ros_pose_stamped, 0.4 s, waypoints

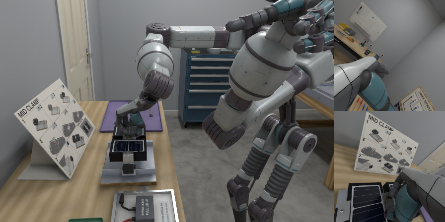R 733 4 134, 0 1 -100, 58 -81 0, 0, tips 24 44 133, 27 73 136, 9 55 79. L 636 526 579, 97 7 -24, 7 -100 -1, 119, tips 21 14 152, 30 -130 154, 6 -130 154. Base. Camera 941 859 612, -36 -85 -39, -93 38 3
right_pose: {position: {x: 0.7333, y: 0.0042, z: 0.1336}, orientation: {x: -0.952, y: -0.306, z: -0.001, w: 0.003}}
right_gripper: {position: 0.0000}
right_thumb: {thumb_x: 0.0240, thumb_y: 0.0438, thumb_z: 0.1329}
right_index: {index_x: 0.0268, index_y: 0.0725, index_z: 0.1360}
right_middle: {middle_x: 0.0087, middle_y: 0.0554, middle_z: 0.0792}
left_pose: {position: {x: 0.6364, y: 0.5261, z: 0.5788}, orientation: {x: -0.786, y: -0.023, z: -0.617, w: 0.026}}
left_gripper: {position: 0.1190}
left_thumb: {thumb_x: 0.0215, thumb_y: 0.0136, thumb_z: 0.1519}
left_index: {index_x: 0.0299, index_y: -0.1296, index_z: 0.1536}
left_middle: {middle_x: 0.0058, middle_y: -0.1301, middle_z: 0.1545}
base: {forward: 0.0000, left: 0.0000, turn_left: 0.000}

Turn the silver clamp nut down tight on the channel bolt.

right_pose: {position: {x: 0.7349, y: 0.0036, z: 0.1334}, orientation: {x: -0.800, y: -0.600, z: 0.000, w: 0.005}}
right_gripper: {position: 0.0051}
right_thumb: {thumb_x: 0.0240, thumb_y: 0.0407, thumb_z: 0.1330}
right_index: {index_x: 0.0268, index_y: 0.0760, index_z: 0.1359}
right_middle: {middle_x: 0.0086, middle_y: 0.0554, middle_z: 0.0795}
left_pose: {position: {x: 0.6367, y: 0.5265, z: 0.5789}, orientation: {x: -0.786, y: -0.023, z: -0.617, w: 0.026}}
left_thumb: {thumb_x: 0.0213, thumb_y: 0.0135, thumb_z: 0.1519}
left_index: {index_x: 0.0299, index_y: -0.1295, index_z: 0.1536}
left_middle: {middle_x: 0.0058, middle_y: -0.1300, middle_z: 0.1545}
base: {forward: 0.0000, left: -0.0002, turn_left: 0.000}
